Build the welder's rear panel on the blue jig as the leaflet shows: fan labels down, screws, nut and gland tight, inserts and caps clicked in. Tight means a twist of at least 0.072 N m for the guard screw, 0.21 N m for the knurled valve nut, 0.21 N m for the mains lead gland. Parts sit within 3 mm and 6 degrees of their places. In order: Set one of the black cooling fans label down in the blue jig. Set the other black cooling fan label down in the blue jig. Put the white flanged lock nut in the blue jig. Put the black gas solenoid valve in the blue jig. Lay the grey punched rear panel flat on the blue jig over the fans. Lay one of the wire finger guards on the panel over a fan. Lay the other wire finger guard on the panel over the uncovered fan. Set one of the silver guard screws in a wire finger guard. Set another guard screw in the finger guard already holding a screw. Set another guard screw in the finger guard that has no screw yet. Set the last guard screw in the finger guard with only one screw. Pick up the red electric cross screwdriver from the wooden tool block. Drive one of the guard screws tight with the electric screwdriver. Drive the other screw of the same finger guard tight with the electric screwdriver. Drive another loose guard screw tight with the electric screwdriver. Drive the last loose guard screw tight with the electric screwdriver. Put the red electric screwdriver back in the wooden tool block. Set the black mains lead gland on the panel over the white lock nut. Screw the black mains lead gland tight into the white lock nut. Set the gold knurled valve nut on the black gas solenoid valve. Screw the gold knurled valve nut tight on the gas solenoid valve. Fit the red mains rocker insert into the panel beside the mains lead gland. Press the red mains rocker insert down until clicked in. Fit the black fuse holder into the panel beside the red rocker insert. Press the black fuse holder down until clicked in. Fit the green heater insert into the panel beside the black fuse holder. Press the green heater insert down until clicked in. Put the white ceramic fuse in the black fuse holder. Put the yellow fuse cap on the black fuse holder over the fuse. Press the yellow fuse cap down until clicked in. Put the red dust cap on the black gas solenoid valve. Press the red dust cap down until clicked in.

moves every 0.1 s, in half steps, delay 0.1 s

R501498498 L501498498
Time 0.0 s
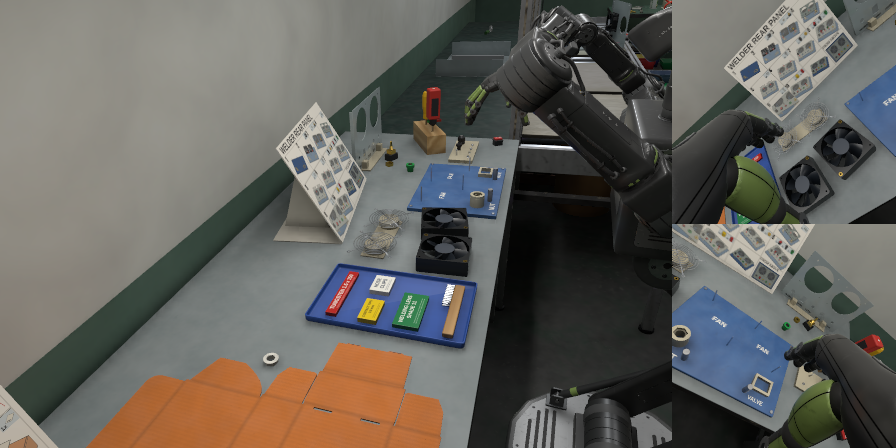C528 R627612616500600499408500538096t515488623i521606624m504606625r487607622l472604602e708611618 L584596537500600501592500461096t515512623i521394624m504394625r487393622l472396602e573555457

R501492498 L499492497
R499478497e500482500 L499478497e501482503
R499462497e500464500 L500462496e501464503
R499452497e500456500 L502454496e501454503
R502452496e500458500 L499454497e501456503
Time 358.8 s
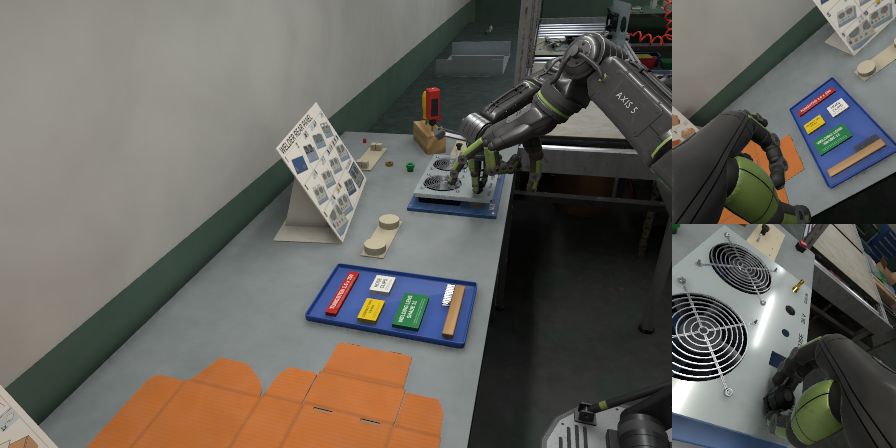C528 R587658588500600500551500586027t513524624i524566625m506566625r490543556l478542551e640590595 L563595449501600501594499466061t514494625i519469588m504368619r491467568l481466562e604574370

Rt501500500i500502500r500497504l501498505
Rr500498506l500499504
Rt501500500m501501500l501498504
R503498499500484500500t501500500i500501500r500500502l501498503e502486501
R503498499498444499500r500500502l501499503
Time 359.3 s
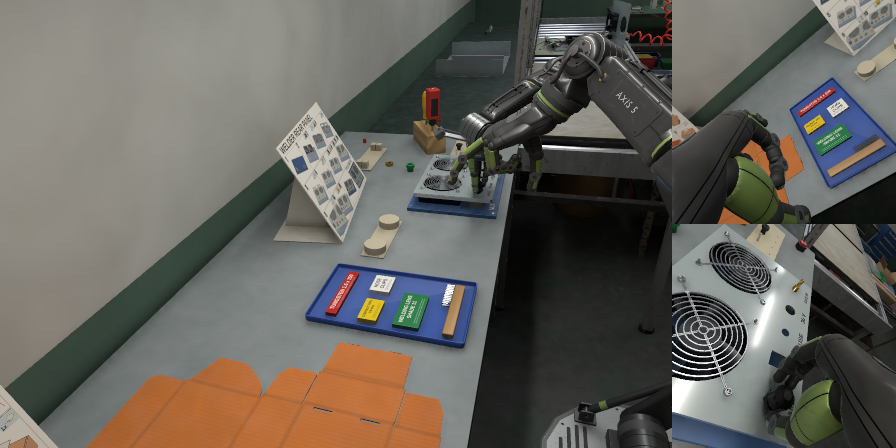C528 R587658587500600500551500586030t514523624i524569625m506569625r490540562l478540555e640590595 L564595449501600501594499466061t514494625i519469588m504368619r491467568l481466562e604574370

R502498501497410501500r500500502
R504498502499396502500r500500502
R504496500499394502500r500500502l500500501
R503496499499394502500r500500502l500500501
R502498501499396502500l500500501
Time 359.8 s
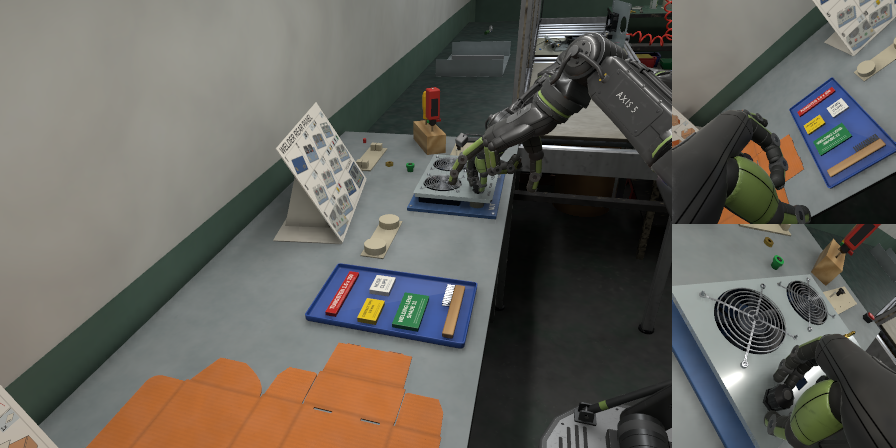C528 R587658587500600499477501597031t515524624i524570625m507570625r490540564l479539558e653586603 L564595449501600501594499466061t514494625i519469588m504368619r491467568l481466562e604574370

R500498500499394502500e590498530
R503498499499398502500
R503496499499406502500
R502496501497412501500
R499498502497424501500
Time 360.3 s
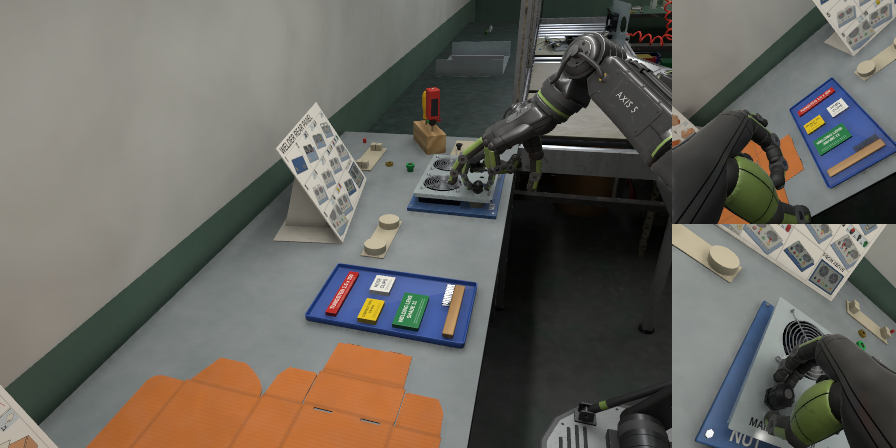C528 R587659587502600500408502539031t515523624i524570625m507570625r490540566l479539559e675586610 L564595449501600501594499466061t514494625i519469588m504368619r491467568l481466562e604574370

R499498502497436501500e513492501
R502498501499440502500
R499496502499440502500
R502498501500438500500e493528501
R500496500499436502500e488542501
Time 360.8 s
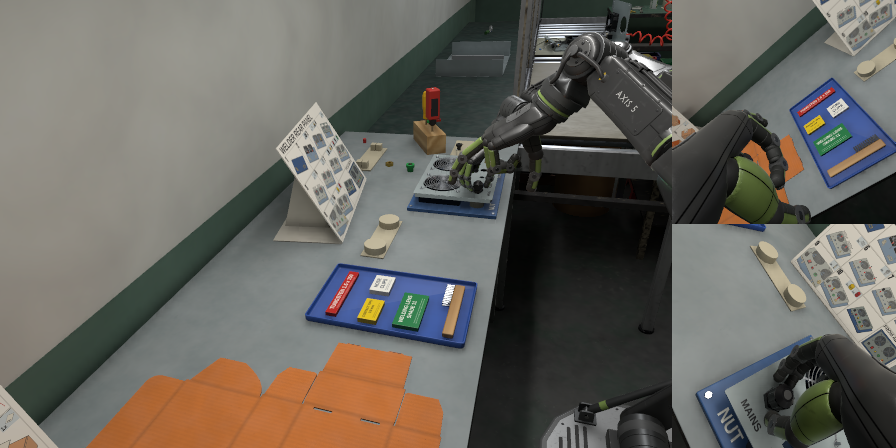C528 R587659587502600499403502477031t515523624i524570625m507570625r490540566l479539559e678586611 L563595449501600501594499466061t514494625i519469588m504368619r491467568l481466562e604574370

R503498499499432502500e483548499 Le501500498
R501498498499422502500e464552492
R501500498499412502500
R502498496497436501500
R501496498499474502500
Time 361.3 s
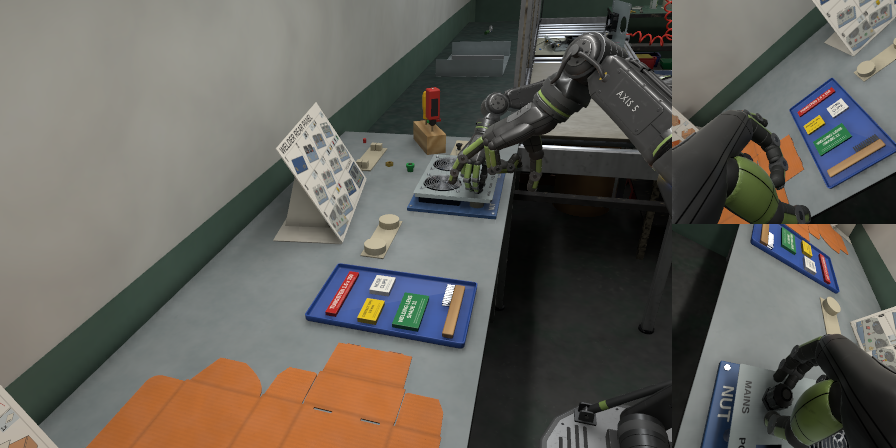C528 R587659587502600500439501421031t515523624i524570625m507570625r490540566l479539559e671598610 L564595449501600501594500466061t514494625i519469588m504368619r491467568l481466562e604574370

hold
hold
Rt500503500i500498500m500497500
Rt500504500i500497500m500496500
Rt500504500i500497500m500496500
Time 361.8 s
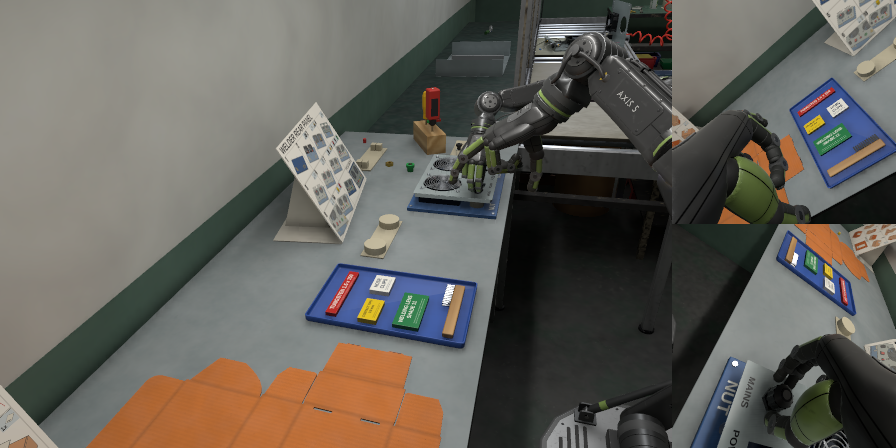C528 R587658587501600499448500414030t515524624i524569625m507569625r490540566l479539559e669598609 L564595449501600501594500466061t514494625i519469588m504368619r491467568l481466562e604574370

R501498498t500504500i500497500m500496500
Rt500499500i500497500m500496500
Ri500497500m500496500
Ri500496500m500501500
Rm500501500
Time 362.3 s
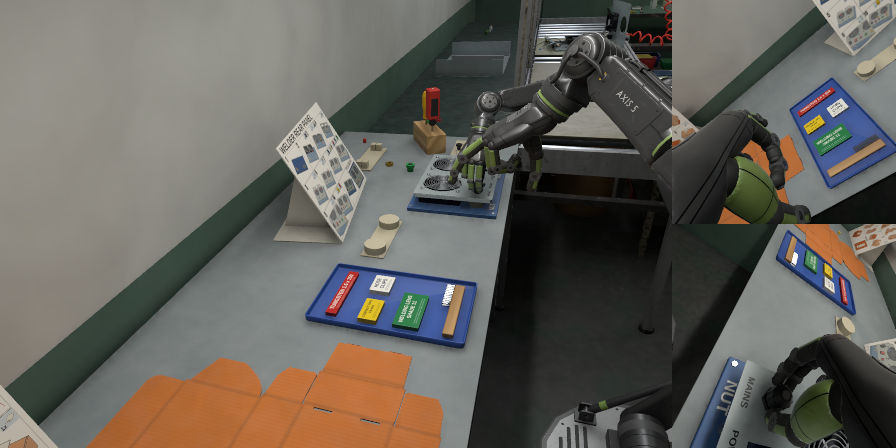C528 R587658587501600499448500414023t515525624i524564625m507563625r490540566l479539559e669598609 L564595449501600501594499466061t514494625i519469588m504368619r491467568l481466562e604574370

Ri500501500m500499500
Rt501507499i499499500m500496499r500500499
Rt501511498i499497499m499494498r500500497l501500497
Rt501509498
Rt501509498i500496499r500500497
Rt501511498i499495499m500494498r500500497l501500497
R501498498500502500500
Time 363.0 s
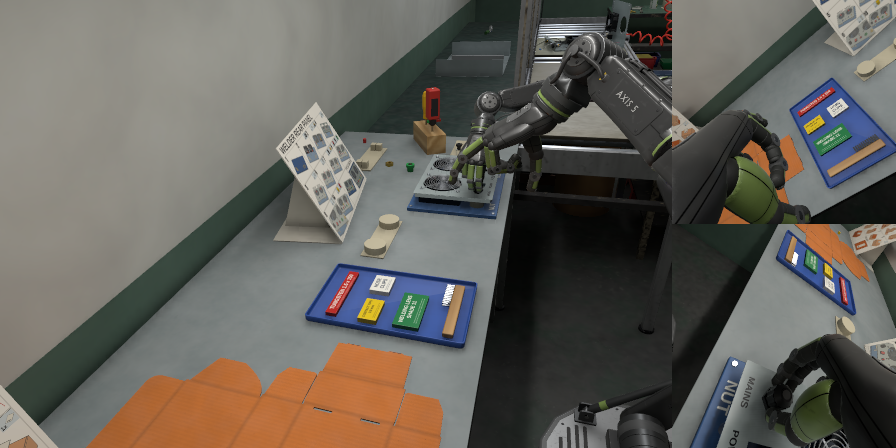C528 R587658587501600499448500414021t515527624i524564625m506563625r490540562l479539556e669598609 L564595449501600501594499466061t514494625i519469588m504368619r491467568l481466562e604574370

R501498498501532498500t501511497i499494498m500493498r500500497
R502498501501570498500r500500497l500500498
R503498499500584500500
R503498499502578501500t501513497r499501498l500501498
R503498499500572500500t501514496i499494498m500493497
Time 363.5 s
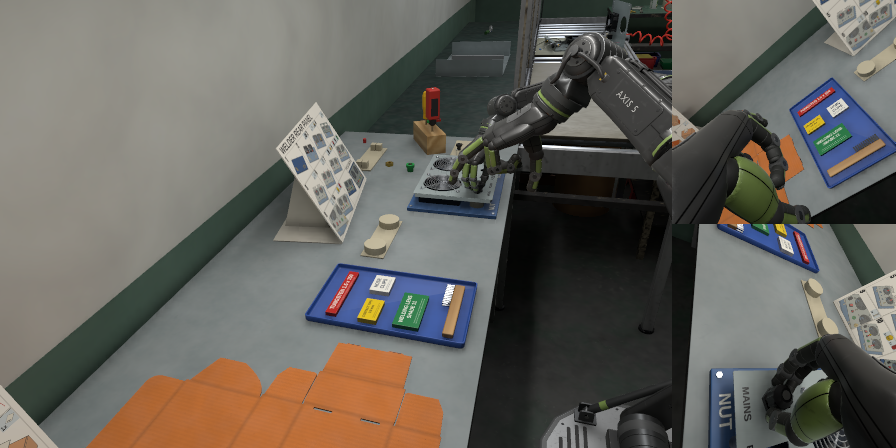C528 R587659587502600499415501448020t514527624i524563625m506562625r491540558l479539553e677597611 L564595449501600501594499466061t514494625i519469588m504368619r491467568l481466562e604574370

R503498499500570500500t502516496i499493498m500492497r499501499l500501499
R503498499500570500500t502517495m500491496r500501499l500501499
R503498497500572500500
R503498497501576498500r500501499l500501499
R501498498501584498500
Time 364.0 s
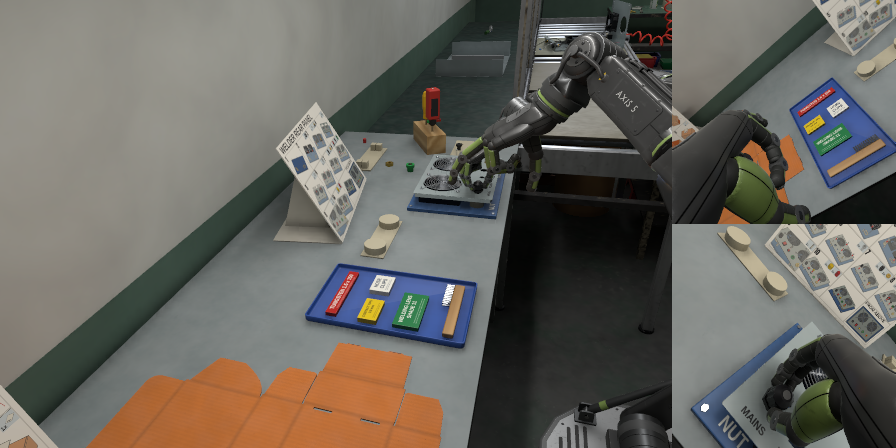C528 R587659588501600499401501511020t513528624i524563625m507563625r490541557l479541551e681595612 L563595449501600500594499466061t514494625i519469588m504368619r491467568l481466562e604574370

R501498498500590500500
R501498498500598500500t504516496r500502499e432506486
R501498498501604498500
R501498498502608496500e403508471
R501498498502608496500
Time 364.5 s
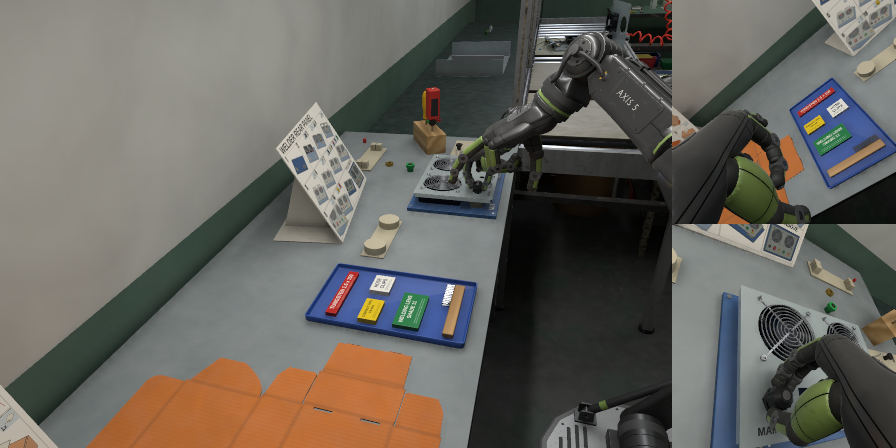C528 R587659588500600498444501583020t514528624i524562625m507562625r490543556l478541551e667597609 L564595449501600500594499466061t514494625i519469588m504368619r491467568l481466562e604573370

R501498498502608496500e407514458
R501500498501608498500e416494457
R503500497499606497500e421472455
R503500497500594496500e431462458
R501498498502556496500
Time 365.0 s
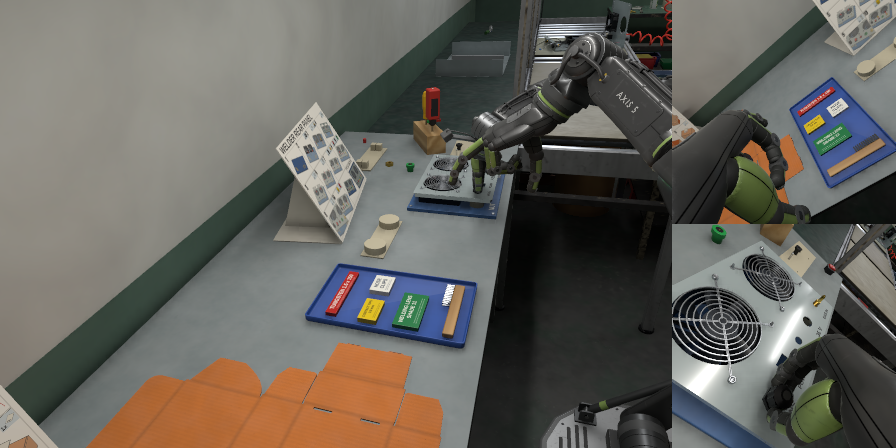C528 R588659587499600499537501593020t514528624i524562625m507562625r490543556l478541551e645596599 L564595449501600501594499466061t514494625i519469588m504368619r491467568l481466562e604574370

hold
hold
hold
hold
Rt505517495i499493498
hold
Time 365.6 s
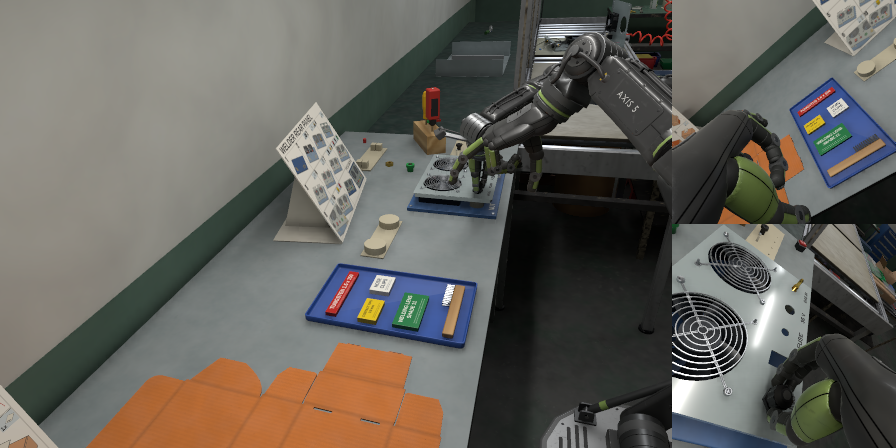C528 R587658587499600501551500586020t514528624i524562625m507562625r490543556l478541551e640593596 L564595449501600501594500466061t514494625i519469588m504368619r491467568l481466562e604574370

hold
Rt503509498i499496499m499495498
Rt500501500i500499500m500499500e497488497 Le501500498
Rt499498500i500502500m500502500
Rt500496500i500504500m501504500
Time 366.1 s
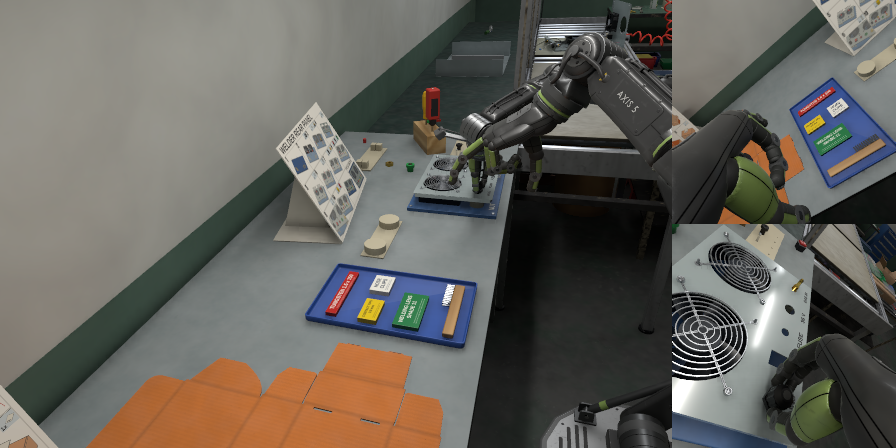C528 R587658587499600501551500586021t514527624i524563625m506563625r490543556l478541551e640592595 L564595449501600501594499466061t514494625i519469588m504368619r491467568l481466562e604573370

Rt500496500i500505500m500504500
R503500499498500499500m500503500
Rt500499500m500504500r500499502l500499501
Rt501500500i500501500r500498504l500499503
Rt501501500i500501500m500502500r500497505l501498506
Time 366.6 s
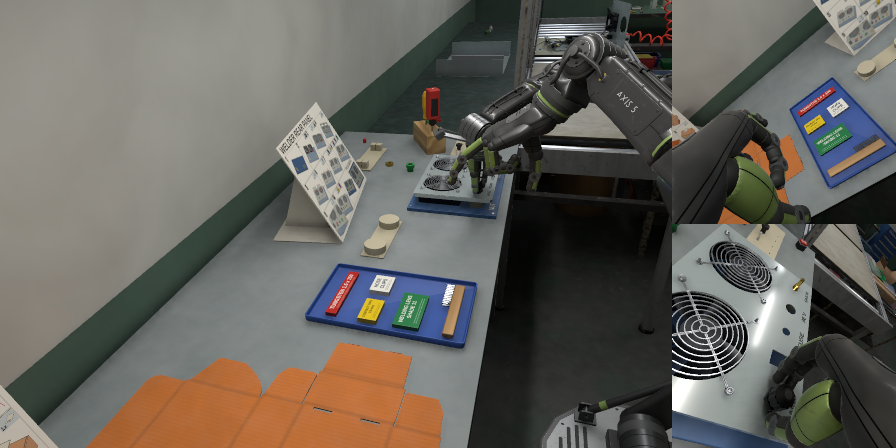C528 R587659587500600500551500586030t513523624i524568625m507568625r490543556l478541551e640592595 L563595449501600501594499466061t514494625i519469588m504368619r491467568l481466562e604573370

Ri500501500r500498506e495488496
R502498501500480500500r500500504l500500503
R502496501500440500500t501500500r500501504l500500503
R504496502499408502500r500500502l500500502e550478534
R504498500499396502500r500500502
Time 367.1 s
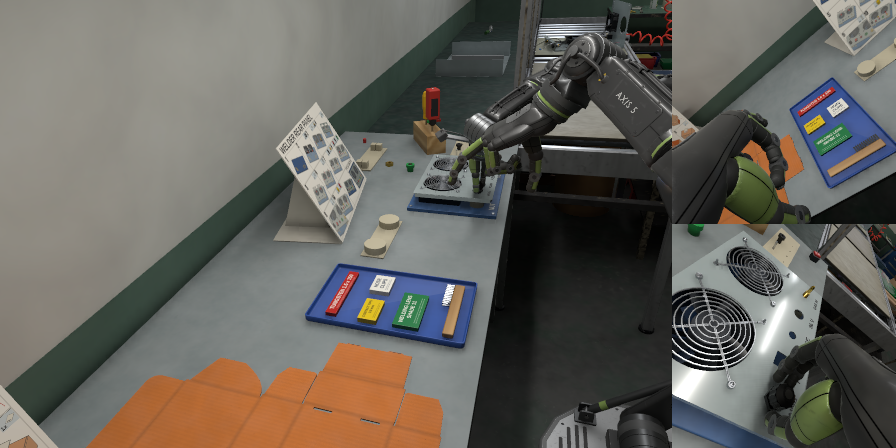C528 R587659587500600500533500594031t514524624i524569625m507570625r490541564l478539557e643589597 L563595449501600501594499466061t514494625i519469588m504368619r491467568l481466562e604574370

R503498499499392502500i500501500l500500501
R503500499498392499500r500500501
R502496501500396500500
R502496501499396502500
R502498501499398502500
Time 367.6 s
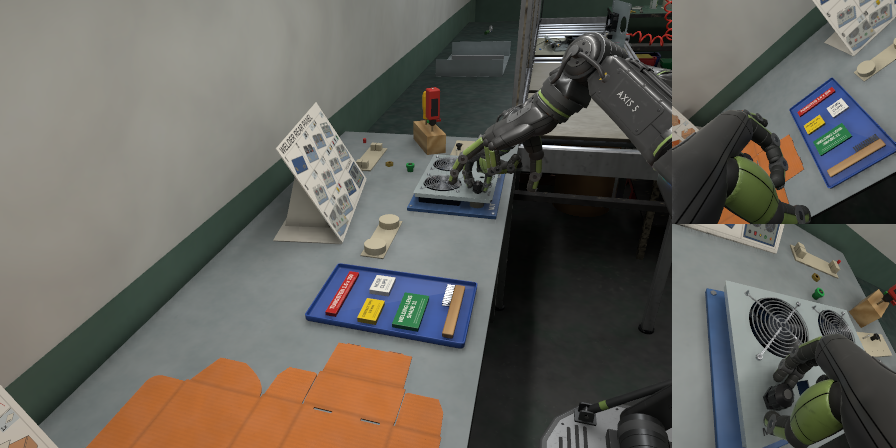C528 R587659587501600499441501581032t515523624i524570625m507570625r490541566l478539559e663587607 L564595449501600501594500466061t514494625i519469588m504368619r491467568l481466562e604573370

R502498501499404502500
R502498501497414501500e545494507
R500498500497424501500
R499496502497434503500
R501498503497440501500
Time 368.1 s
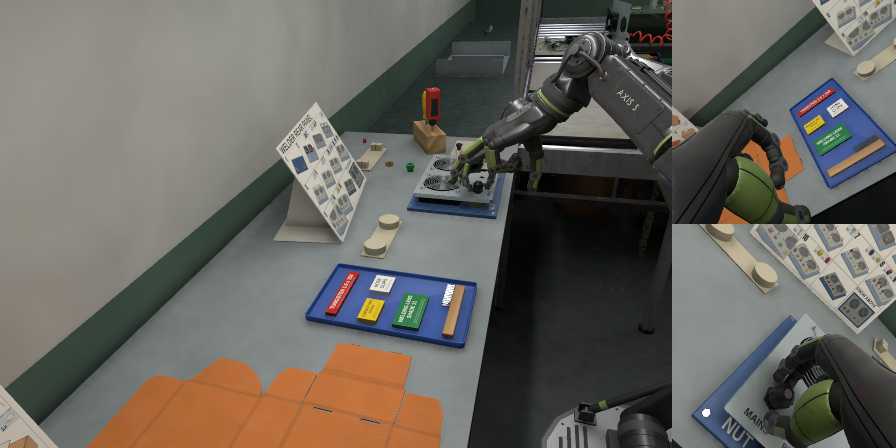C528 R587659587502600500400502508032t515523624i524570625m507570625r490541566l478539559e678587611 L564594449501600501594500466061t514494625i519469588m504368619r491467568l481466562e604573370

R499496502499440502500
R500498500499438502500e489522499
R500498500499436502500e487538500
R501498498500432500500e479546497 Le500502500
R501496498499422502500
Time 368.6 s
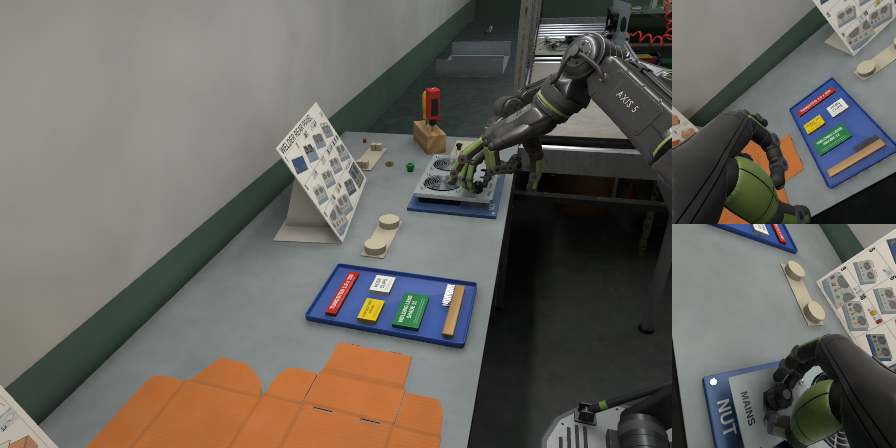C528 R587659588502600499411502454032t515523624i524570625m507570625r490541566l478539559e678591611 L564595449501600501594499466061t514494625i519469588m504368619r491467568l481466562e604574370

R503500497499414502500
R501498498499440502500
R501498498500474500500
hold
hold
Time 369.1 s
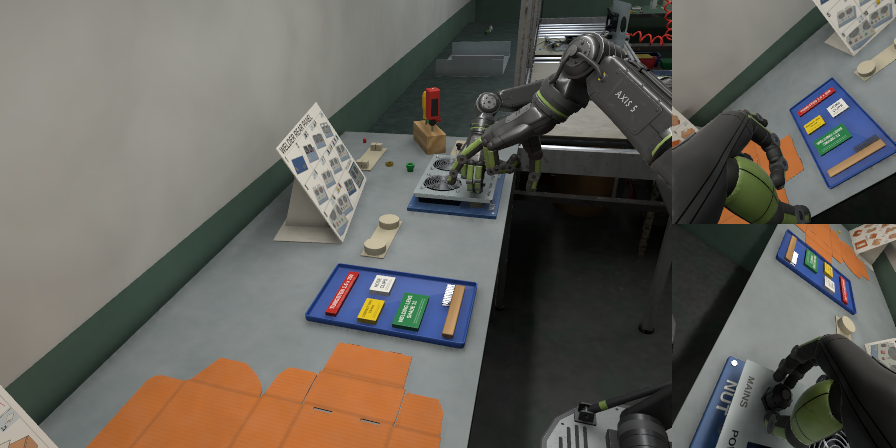C528 R587659587502600499449500414032t515523624i524570625m507570625r490541566l478539559e668597609 L563595449501600500594499466061t514494625i519469588m504368619r491467568l481466562e604573370

Rt500504500i500495500m500495500
Rt500505500
Ri500495500m500495500
Rt500501500i500495500m500495500
Rt500499500i500495500m500495500
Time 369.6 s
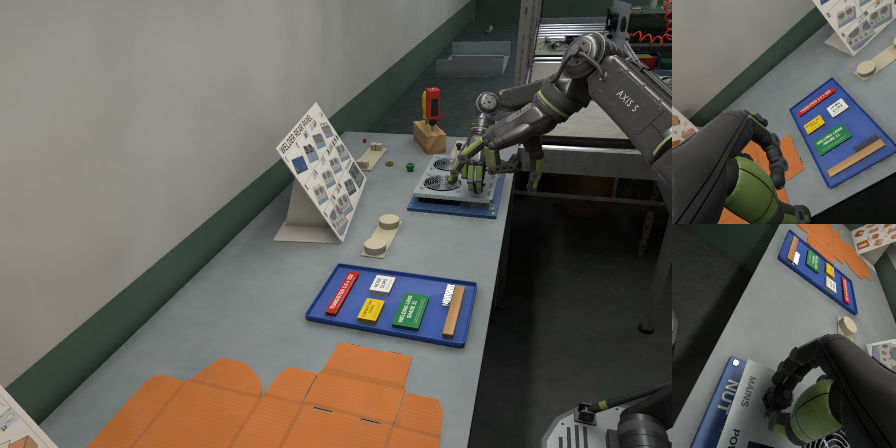C528 R587659587502600500449501414024t515527624i524566625m507565625r490541566l478539559e668597609 L564595449501600501594500466061t514494625i519469588m504368619r491467568l481466562e604573370

Rt500501500i499499500m500499500
Rt500508498i499498499m500498498r500500499
Rt501516496i499496498m499495497r500500497l501500497
Rt501519495i499493498m499493497
Rr500500497
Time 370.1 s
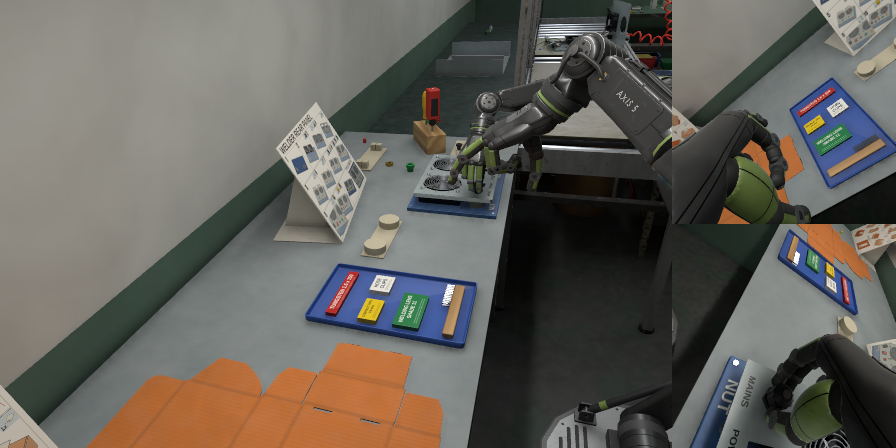C528 R587659587502600500449501414020t515528624i524564625m506563625r490541564l479539558e668597609 L564595449501600501594499466061t514494625i519469588m504368619r491467568l481466562e604573370

R501496498500506500500i499491497m500492497r499500497l501500498
R501498498500538500500l500500498
R501498498500576500500r500500497l500500498
R503496499500586500500i498493498l500500498
R503496499500576500500t503517495r500501497l500501498e536480508
